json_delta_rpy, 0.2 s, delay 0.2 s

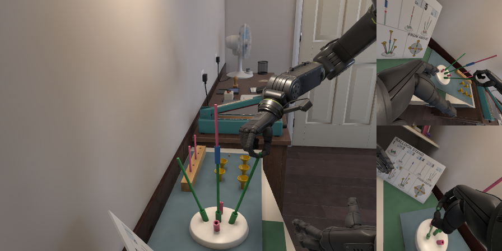R 434 -180 188, 12 33 -93, 90 36 25, 0, tips 15 29 91, 17 44 92, 6 37 57, -9 35 51, -18 34 46. L 397 50 191, -22 -96 -15, -88 13 45, 81, tips 13 10 103, 18 -89 104, 3 -90 105, -11 -90 102, -24 -88 86. Base. Camera 678 455 533, -12 -93 -36, -99 15 -5

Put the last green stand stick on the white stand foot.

{"right": {"position": {"x": 3.1, "y": -0.9, "z": -8.2}}}
